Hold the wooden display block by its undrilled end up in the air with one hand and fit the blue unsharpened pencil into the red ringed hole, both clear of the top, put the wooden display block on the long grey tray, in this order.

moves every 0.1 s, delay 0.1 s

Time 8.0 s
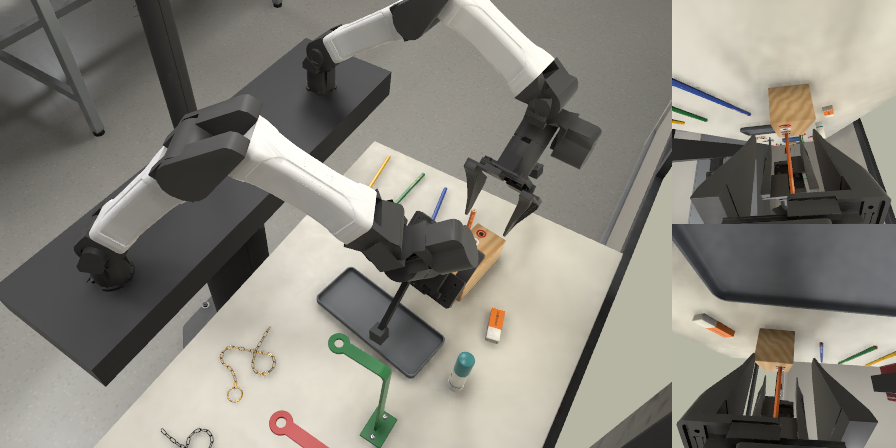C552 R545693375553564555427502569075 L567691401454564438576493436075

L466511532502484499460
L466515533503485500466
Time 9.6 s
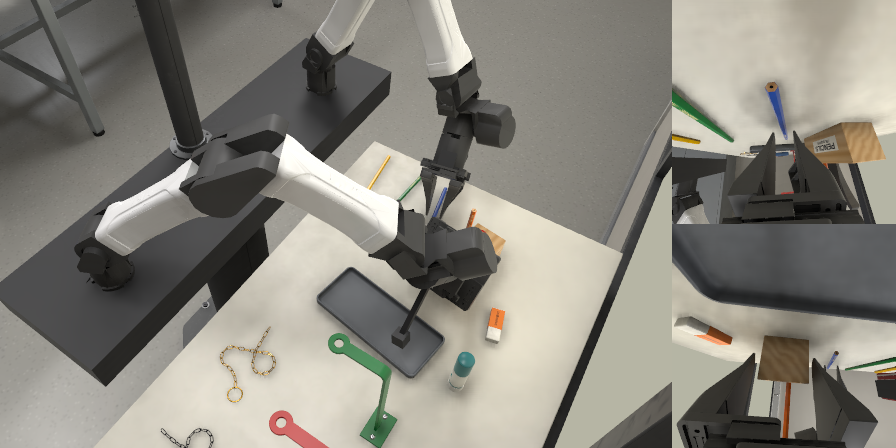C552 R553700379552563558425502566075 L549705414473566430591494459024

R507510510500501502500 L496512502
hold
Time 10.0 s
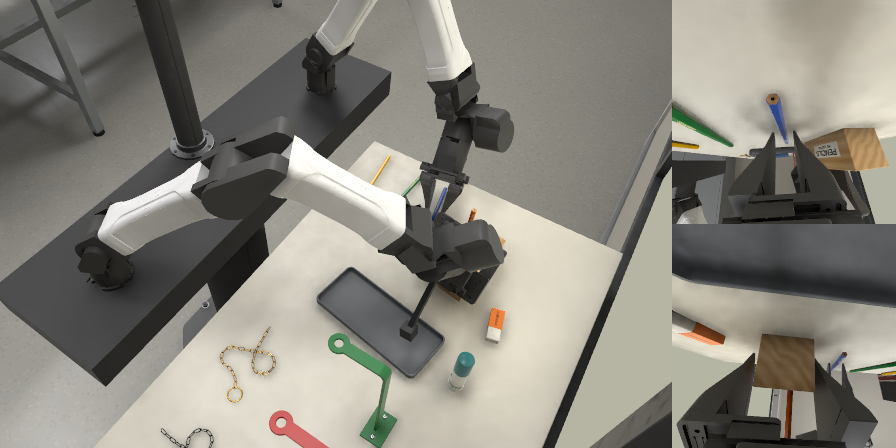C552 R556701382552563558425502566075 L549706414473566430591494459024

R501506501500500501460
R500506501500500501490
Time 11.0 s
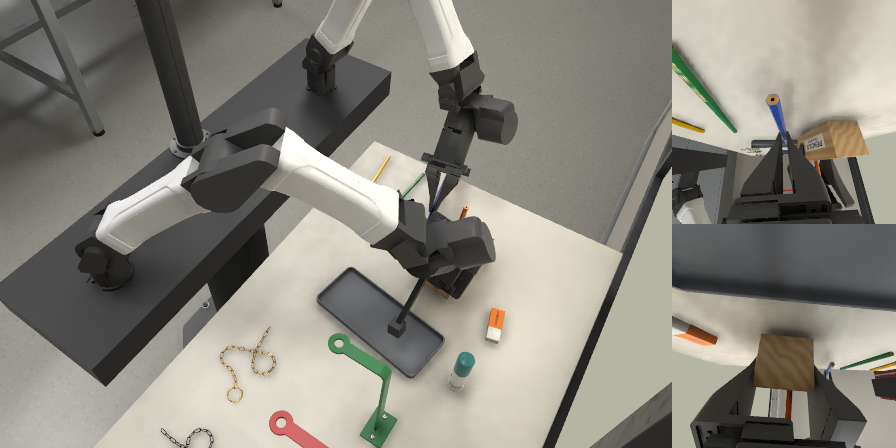C552 R550698381549565558425498566060 L548698414471566431591497459006

hold
hold
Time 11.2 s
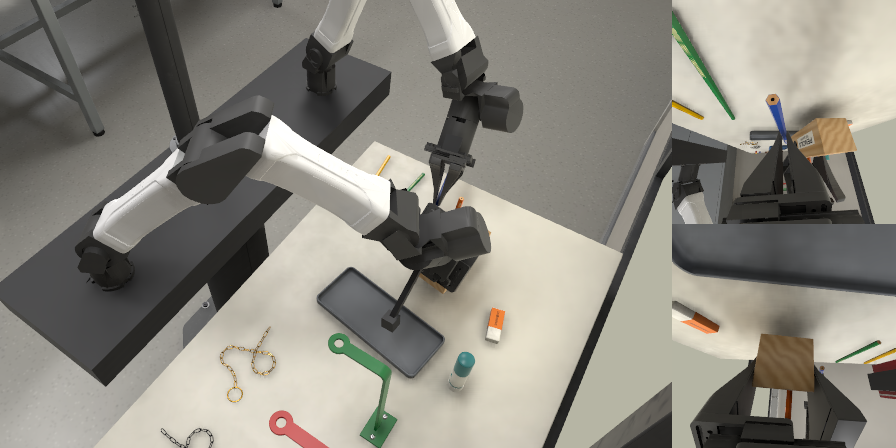C552 R549692381551564558425500566060 L549693413472566430591495459006

hold
R503468504502501491500 L492472502502495506500
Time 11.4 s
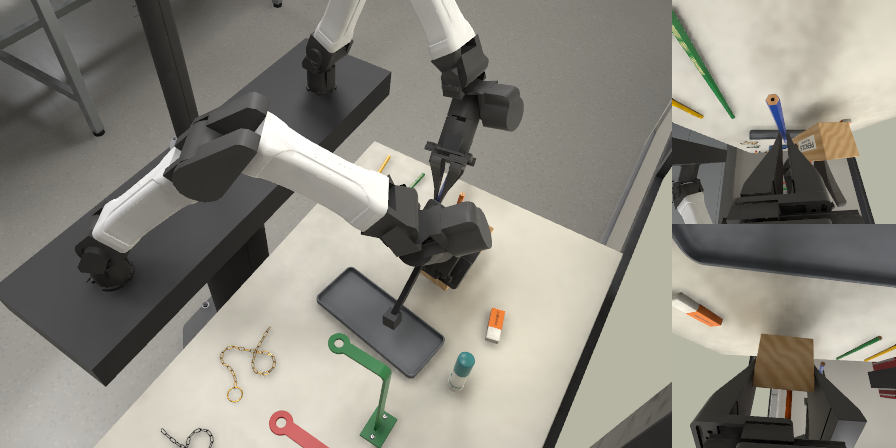C552 R549691381551564558425500566060 L549693413472566430591495459006

R494465507502504492500 L482451505505490514500
R486463506502508492500 L476440502509484521500
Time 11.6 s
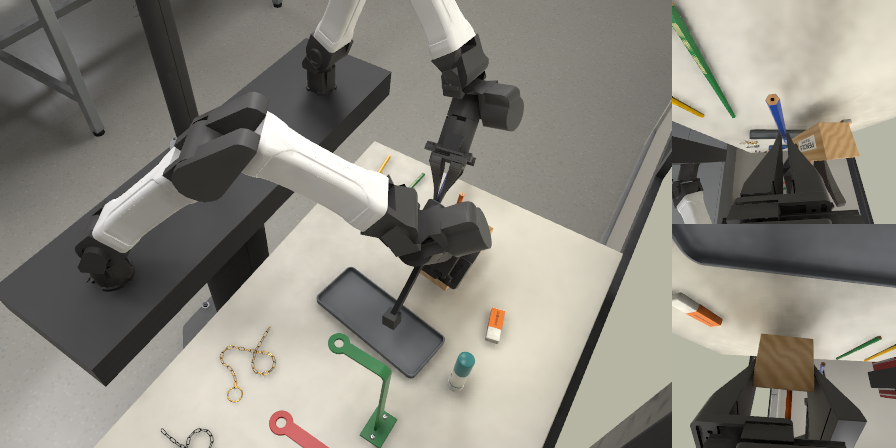C552 R548691382551564558425500566060 L548692414472566431592498461006

R484461507501510491500 L474445494511481524500
R482461508501511490500 L473456489515478528500
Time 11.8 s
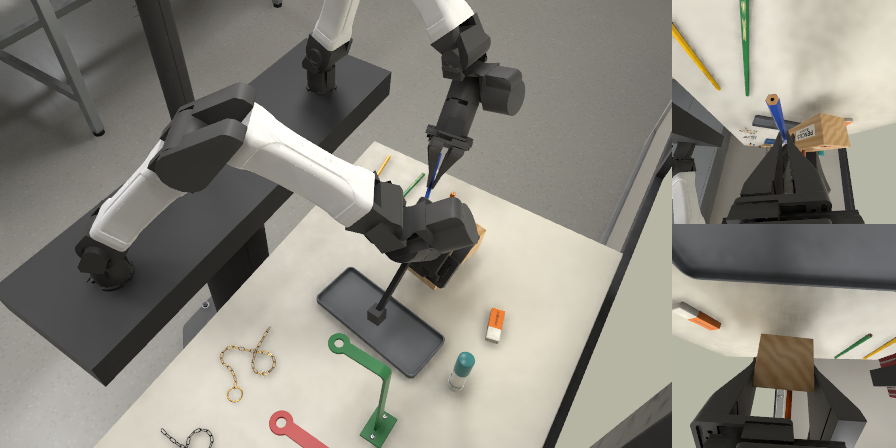C552 R543689381553565555429498571060 L543681415470567432595513470006

R481463508502511489500 L472465488517478529500
R481464507502511489500 L473465487518477529500
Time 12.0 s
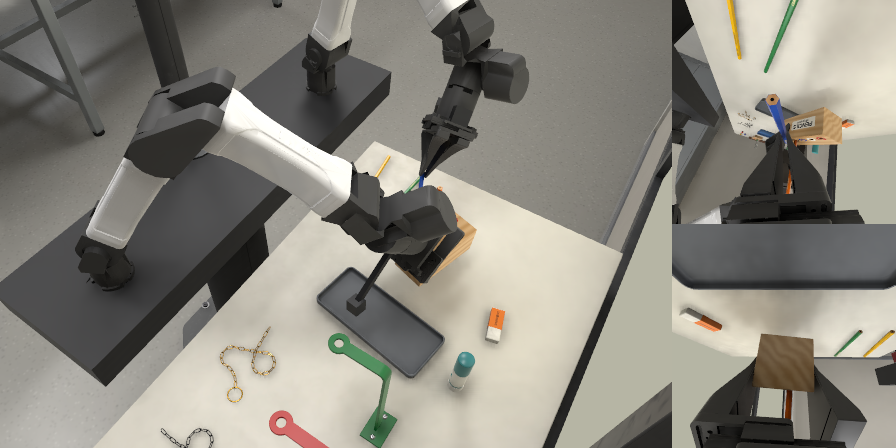C552 R537687382557565550435499576060 L538674413467567434594532485006

R481465506502511490500 L474468486519478528500
R482465506502512490500 L474470485520477528500
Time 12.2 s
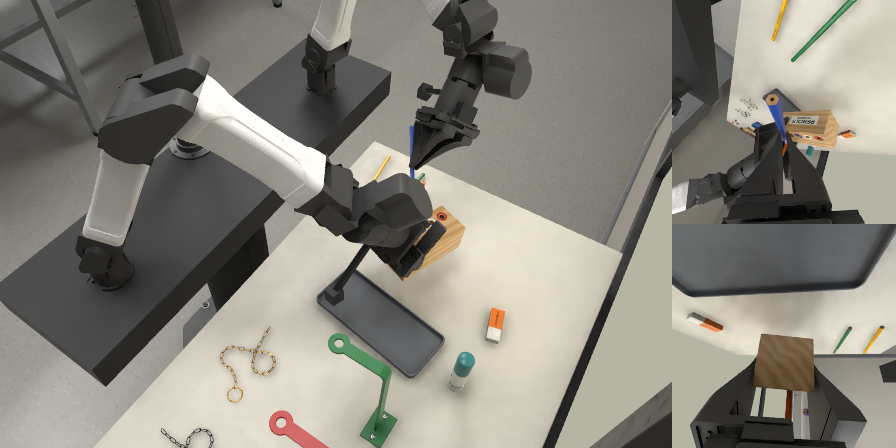C552 R531685383562565545442499581060 L533667411464568436586550504006

R481465506502512490500 L473471484521477528500
R481465506502512490500 L472470484521477526500
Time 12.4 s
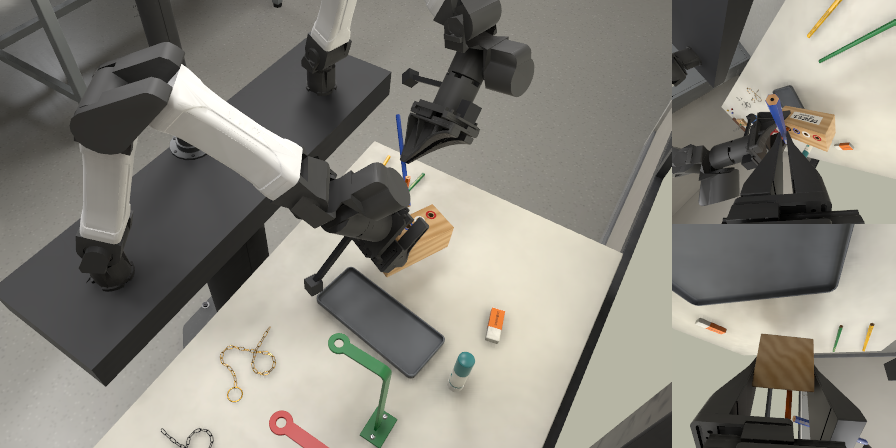C552 R523683384566565539450498587060 L527659408459568439570566527006

R482465506502512490500 L473470483521477526500
R481466506502513490500 L474471483522476525500
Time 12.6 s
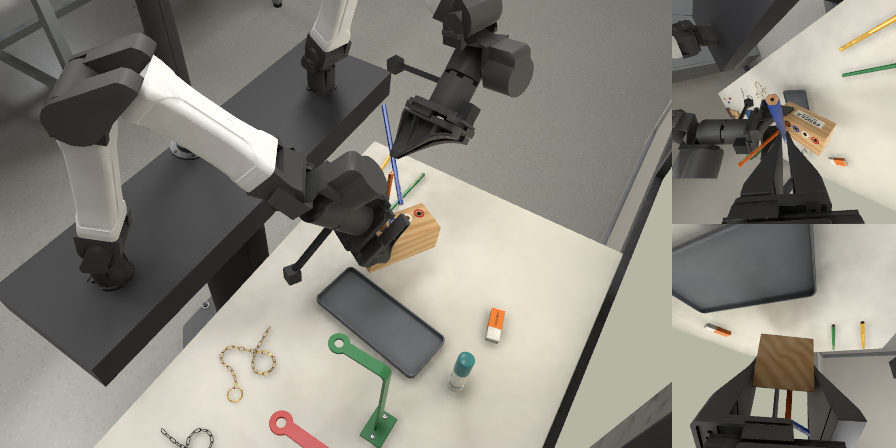C552 R518681384568565535456498590060 L523655406457569441557571541006

R480467506502513490500 L475474483522477524500
R480467505502513490500 L474474482523477523500
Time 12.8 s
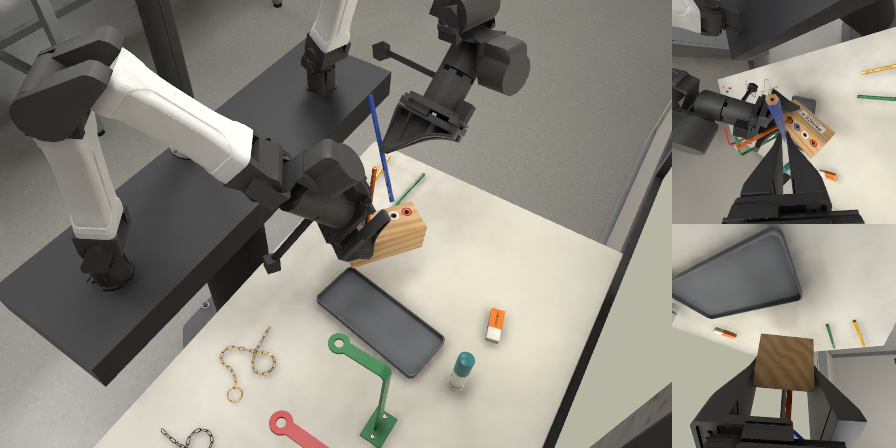C552 R512679385570565529464498593060 L518649403454569444537572559006

R481468505502513490500 L474474481524477523500
R480469505503513491500 L474474480524476523500
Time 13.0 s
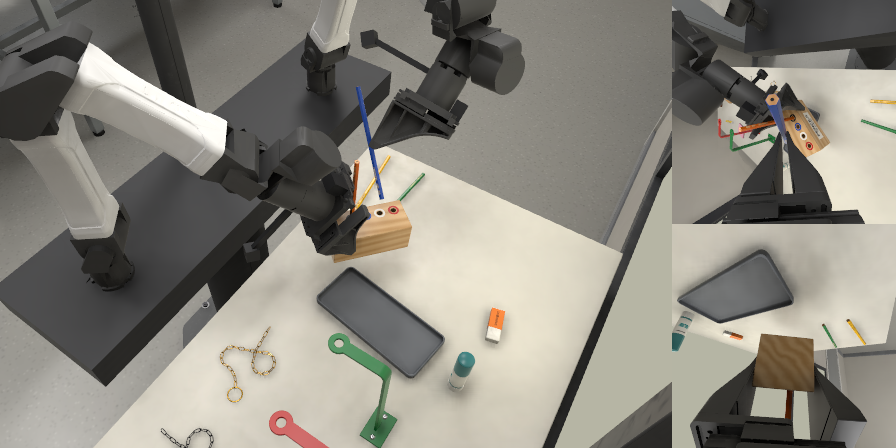C552 R504676386573565521474498596060 L512642399451570447511565575006

R478470504503513492500 L474474480525476522500
R477471503503513492500 L474474481526476521500
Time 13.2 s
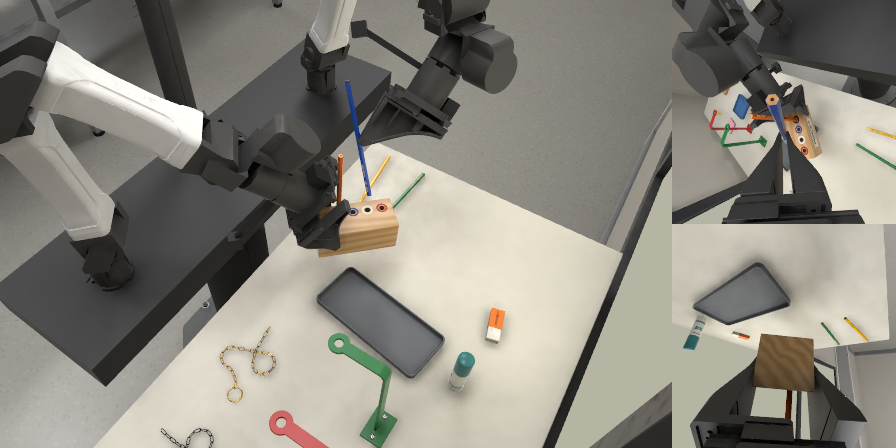C552 R498674386575565515482497598060 L507637395448570450490553584006

R477472503503513492500 L475475481526476520500
R479474504503513492500 L477482483524479517500
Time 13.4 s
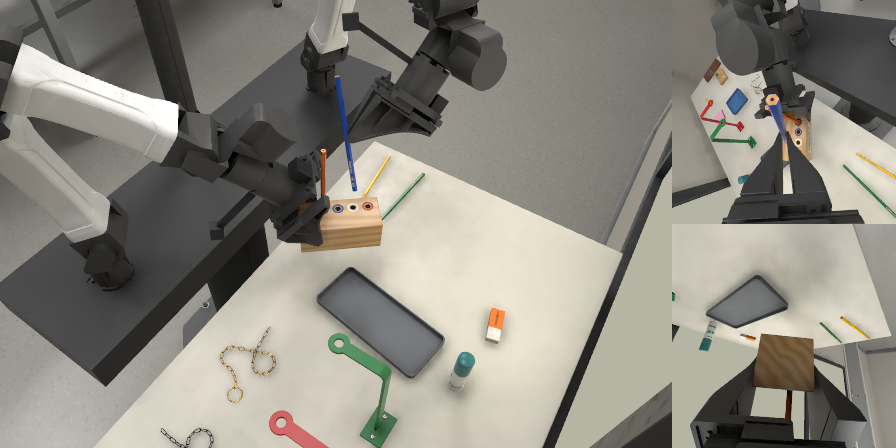C552 R493672386575565511488497599060 L503633393447570453475540588006

R481475504503513492500 L481491485520482514500
R485476504503511492500 L488504489512489508500
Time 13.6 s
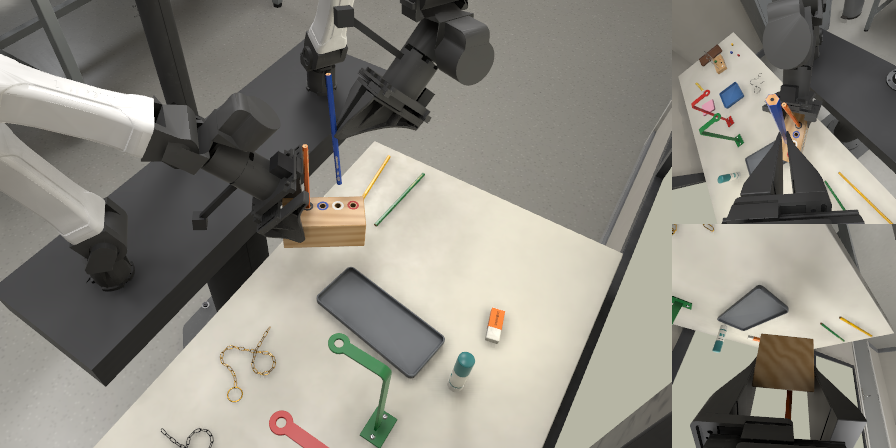C552 R487670387576565505496497600060 L499629390445570456458522588006

R489476503503509492500 L495514493
R496476503503508492500 L499523495503499501500
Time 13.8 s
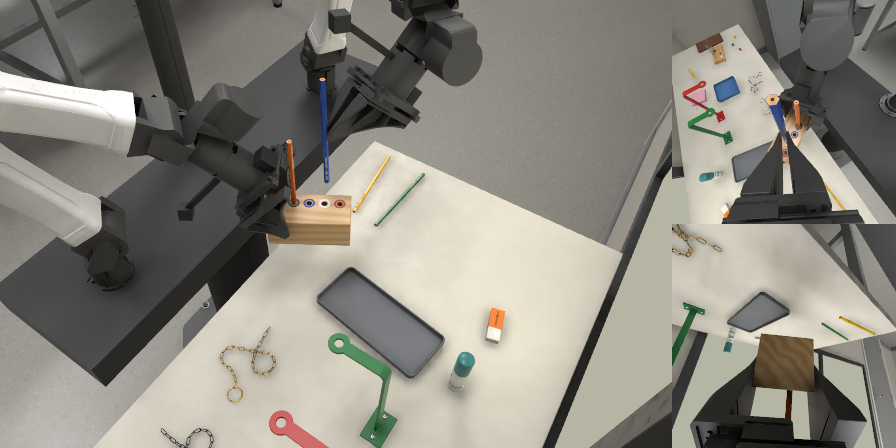C552 R481668387576565500504496600060 L496629387444570457449511585006

R502477503503506491500 L501525495503499501500
R507478503 L501519496
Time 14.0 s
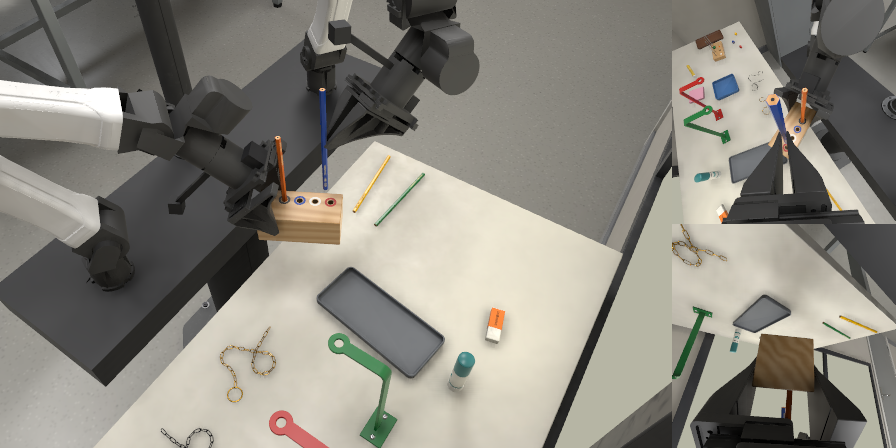C552 R478667387576565497508496600060 L496632386443571458449510585006

hold
hold
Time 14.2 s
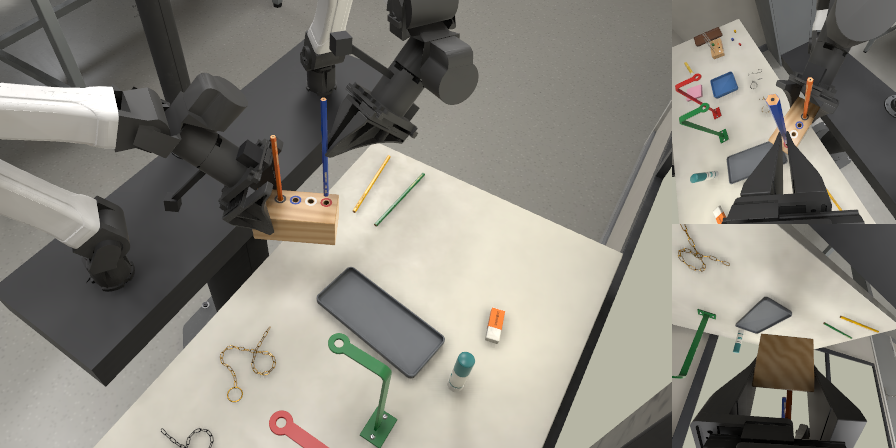C552 R478666387576565496509496600060 L496634386443570457448510585006

hold
L499510500504500501500
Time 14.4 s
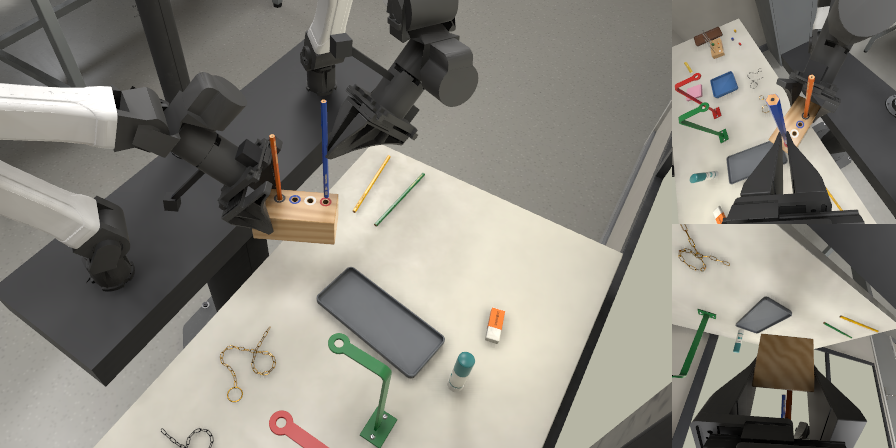C552 R478666387576565496509496600060 L496634386443570457448510585006

L499513500505500501500
L499513501506500501500
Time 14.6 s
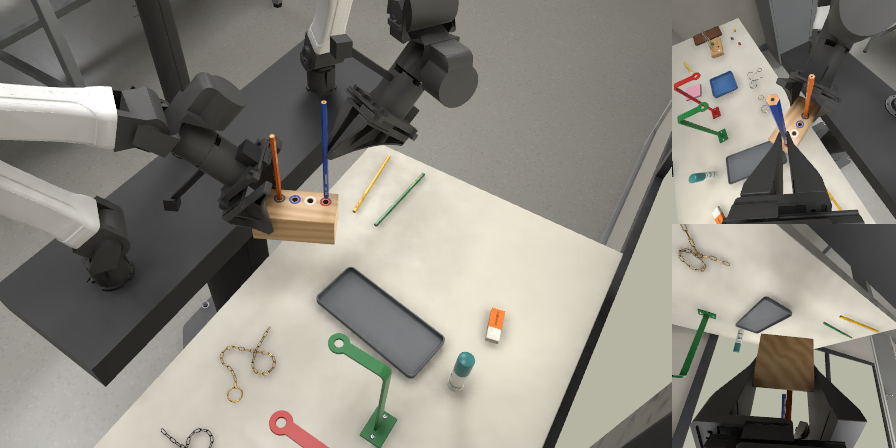C552 R478666387576565496509496600060 L496635386443571458448509585006

L499511501505500501500
L499509500
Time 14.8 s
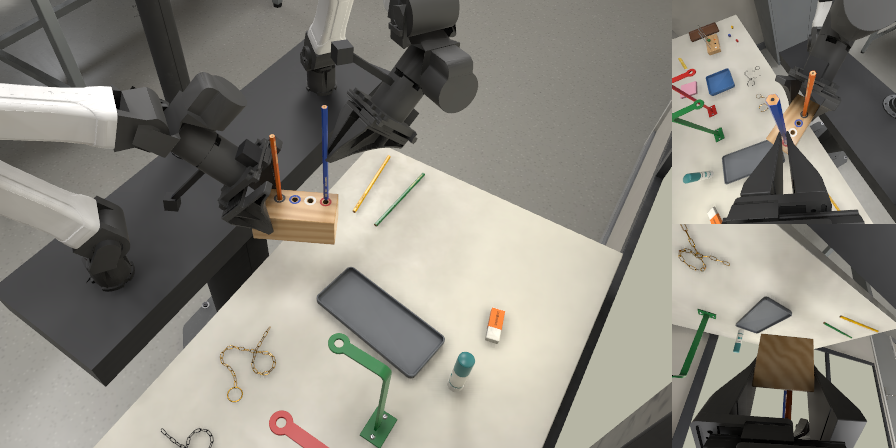C552 R478666387576565496509496600060 L496637386443571460448506585006

L499508499
hold
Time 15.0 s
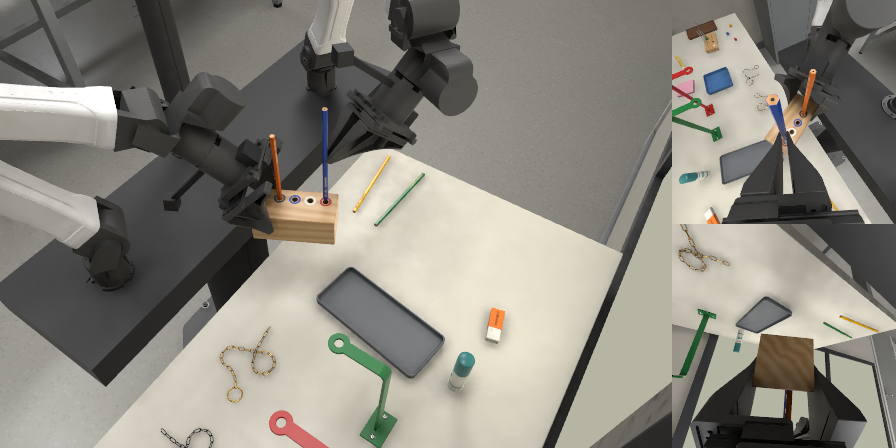C552 R478666387576565496509496600060 L496637386442571460448505585006

hold
L499505497501500501500
L500505496500500501500
L500505495
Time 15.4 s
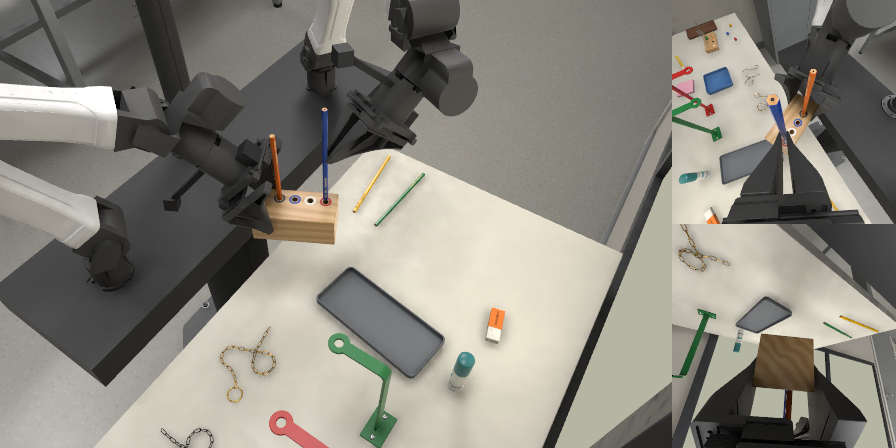C552 R478666387576565496509496600060 L496637386442571460448505585006

L499507496501501502500
L499509496
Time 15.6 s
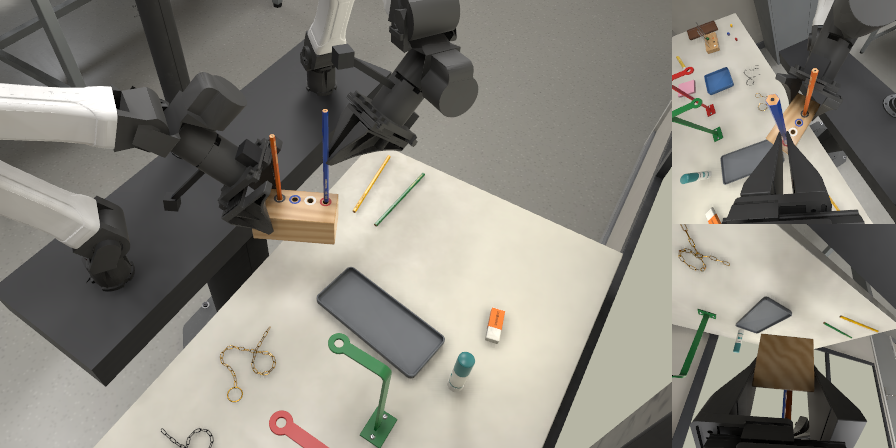C552 R478666387576565496509496600060 L496638385442571460448506585006

L498508496502501502500
L499505497
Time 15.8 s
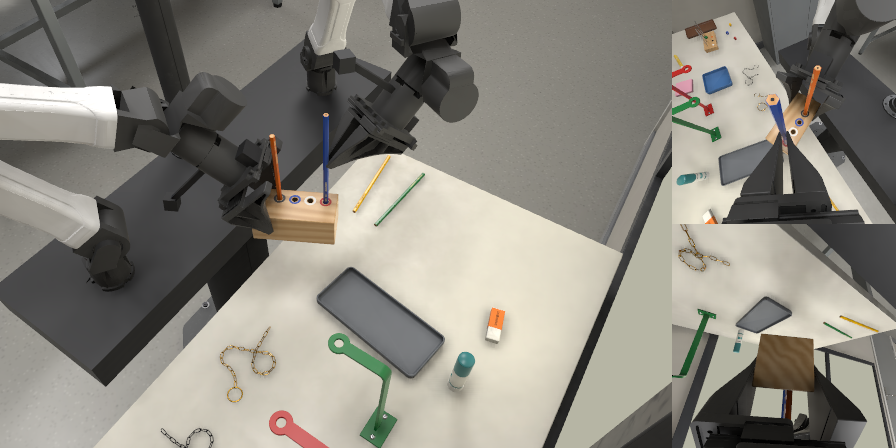C552 R478666387576565496509496600060 L496639385442571461448504585006

hold
hold
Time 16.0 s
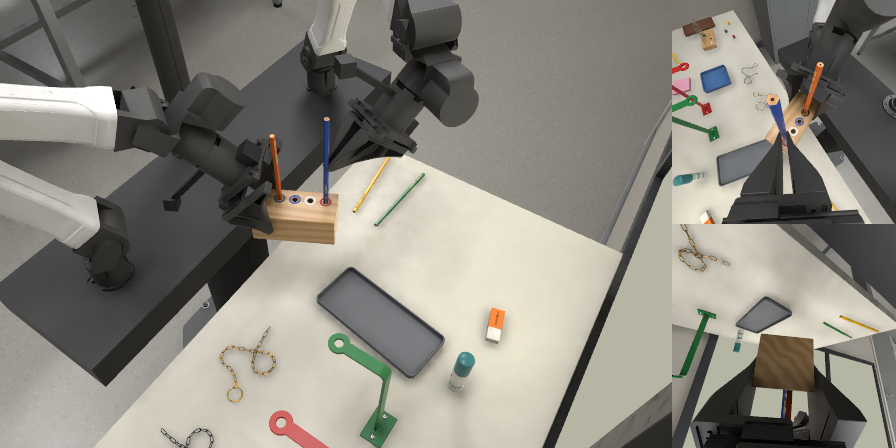C552 R478666387576565496509496600060 L496640385441571462448503585006

L498502500499500499500
L498504501498500497500
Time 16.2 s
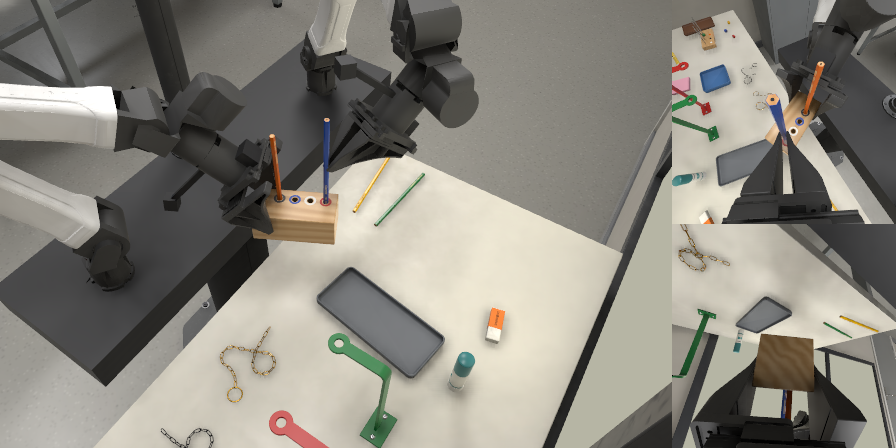C552 R478666387576565496509496600060 L496640385441571462448503585006

L498508502
L498509502
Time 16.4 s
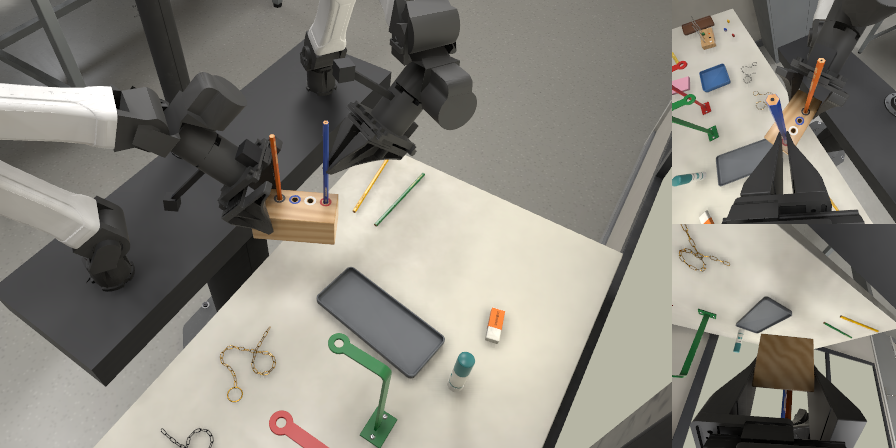C552 R478666387576565496509496600060 L496642385442572462448504585006

L499510501
L499511501
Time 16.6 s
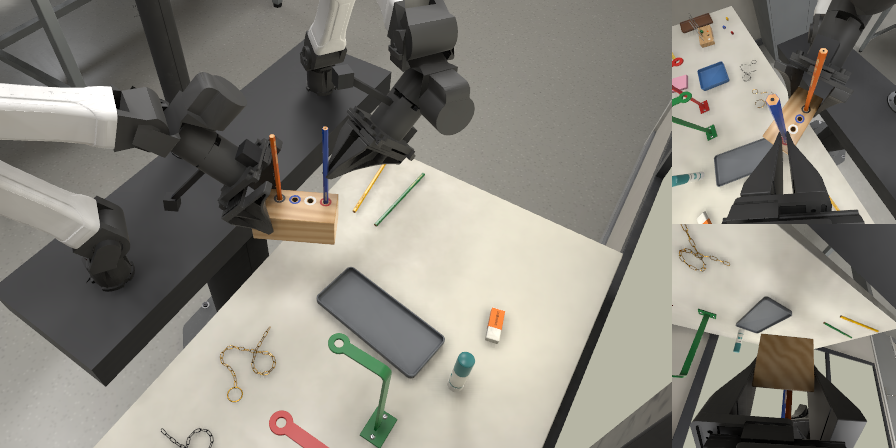C552 R478666387576565496509496600060 L496644385442572461448504585006

L499514501500500499500
L499516501
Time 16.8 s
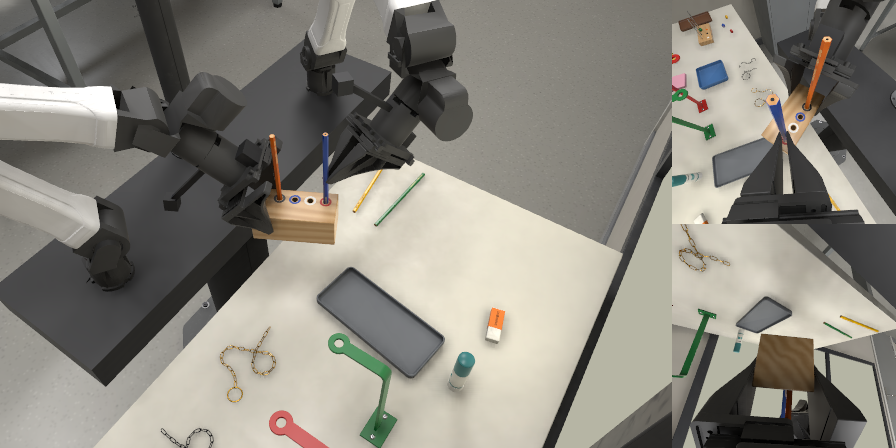C552 R478666387576565496509496600060 L496647385442572461448504586006

L499511500501500499500
hold
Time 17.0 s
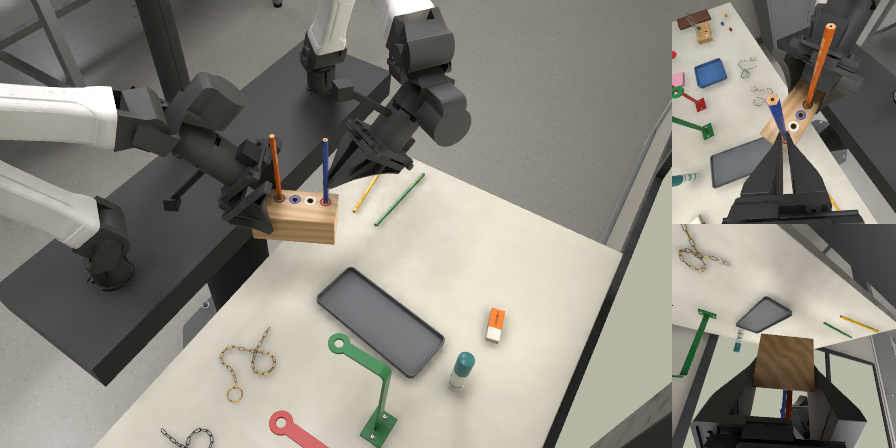C552 R477667387575565496509496600060 L496649385442572461448504586006

hold
L500505501501500499521
hold
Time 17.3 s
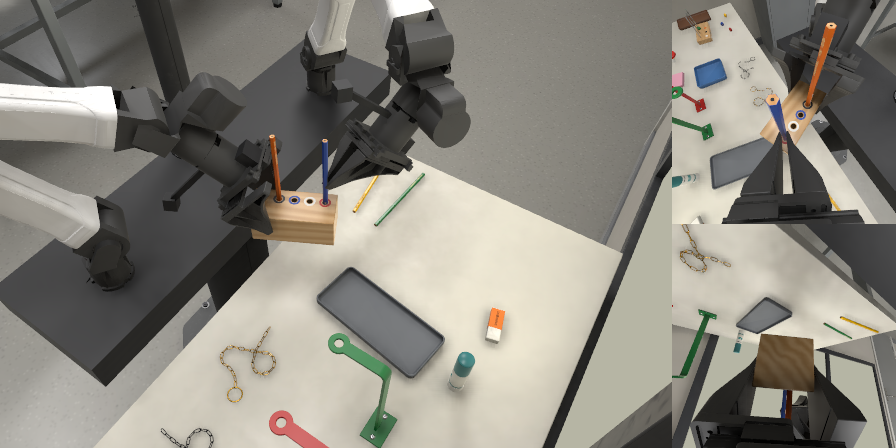C552 R477667387575566496509496600060 L496650385442572461448504586006

hold
hold
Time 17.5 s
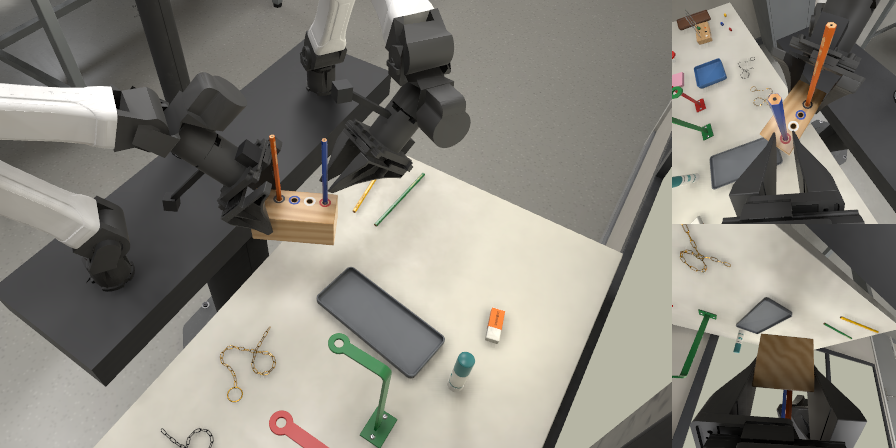C552 R477667387575566496509496600060 L496650385442572461448504586027

L502504501
L511499505500500500500
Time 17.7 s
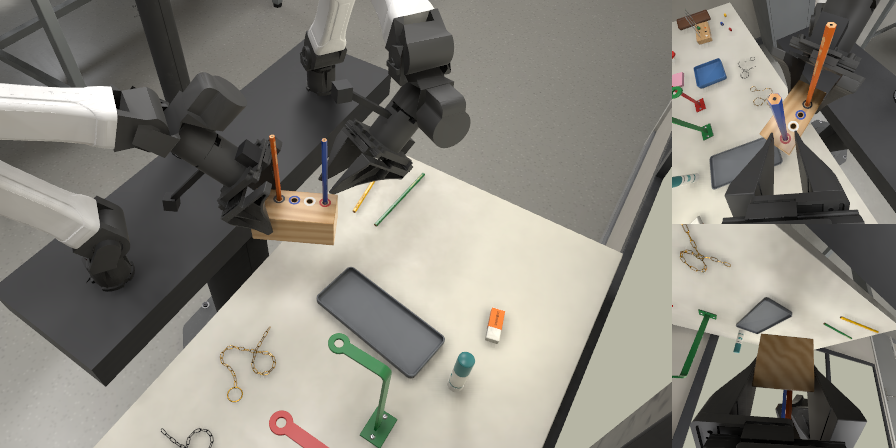C552 R477667387575566496509496600060 L496650385442572461448504586027

L519493511
L522486520499500500500
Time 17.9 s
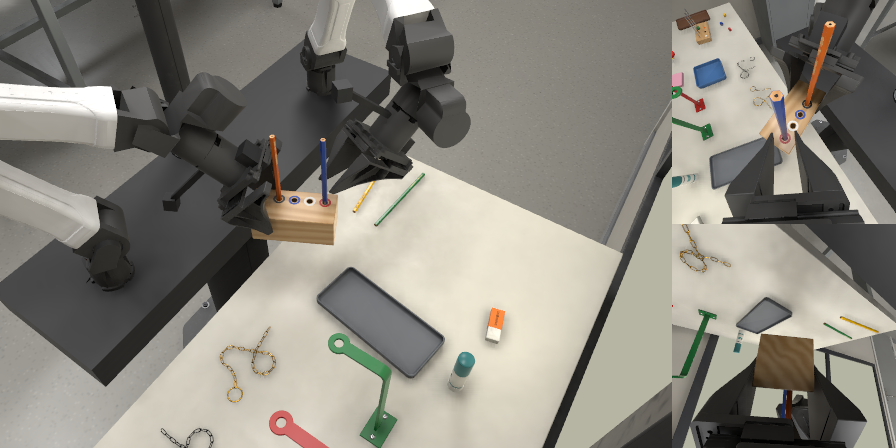C552 R477667387575566496509496600060 L498650386442572462449504586027

L516483528
L501481540
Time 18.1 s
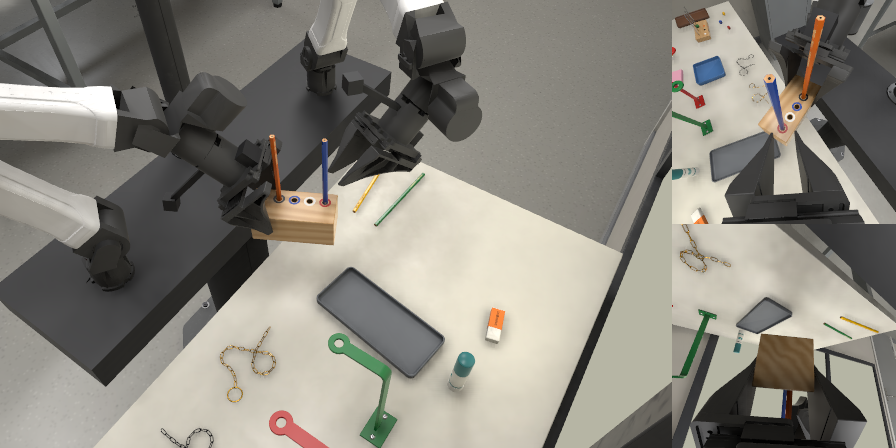C552 R477667387575566496509496600060 L501648389442572462448503586027

L486481551
L478482558
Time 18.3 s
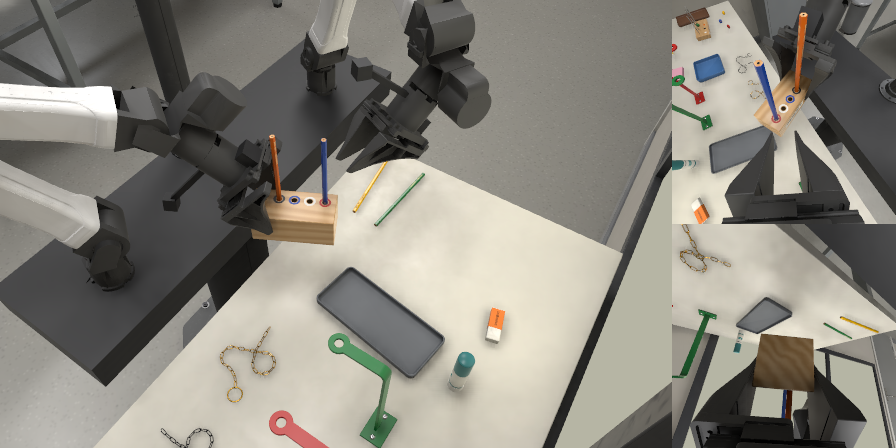C552 R477667387575566496509496600060 L503646395443572462448504586027

L476486560
L476490561
